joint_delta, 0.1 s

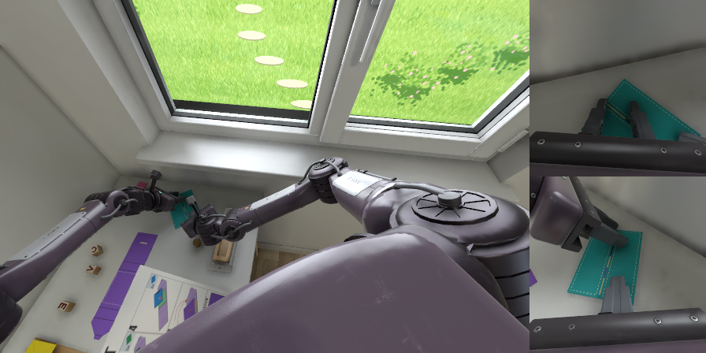R joints 47 22 -100 83 12 -51 -99, 539 22 778, 75 18 -64, 22 -97 -1, 0. L joints 62 22 -93 54 -29 6 -120, 639 44 778, 33 -53 -78, -85 -53 0, 33. Torso joints 771. Base. Camera 117 -36 1473, 51 -30 -81, -50 -86 0

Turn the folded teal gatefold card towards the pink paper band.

R494497506489485505504501 L497493498486501505499500 B500500500
